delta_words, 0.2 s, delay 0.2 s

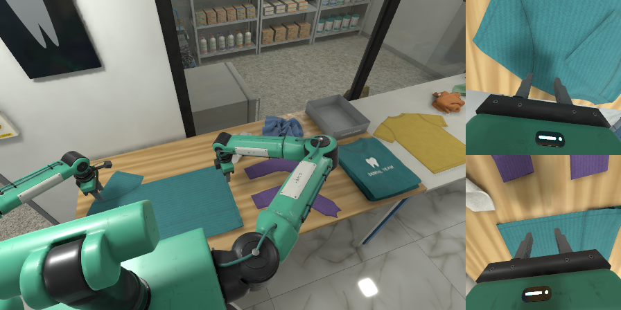R -53 890 680, 0 100 2, 32 1 -95, 46. L -596 879 583, 0 100 1, 31 1 -95, 45. Base. Camera 990, -2 74 67, 100 2 0

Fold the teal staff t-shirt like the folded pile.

R left 16 down 12 away 51 tipnear 1 L left 2 down 13 away 80 tipaway 0 B500500500
